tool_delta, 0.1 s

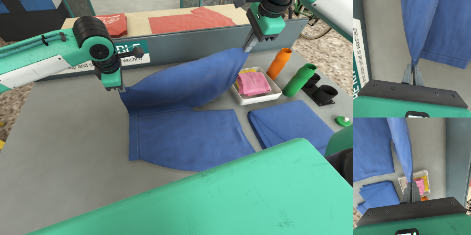R 237 266 478, -4 96 26, -18 -27 95, 3. L -198 372 395, -5 96 26, 17 27 -95, 6. Base. Camera 544, 0 82 58, 100 0 0

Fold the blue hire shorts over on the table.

R500500500500500500503 L500500500500500500501 B500500500
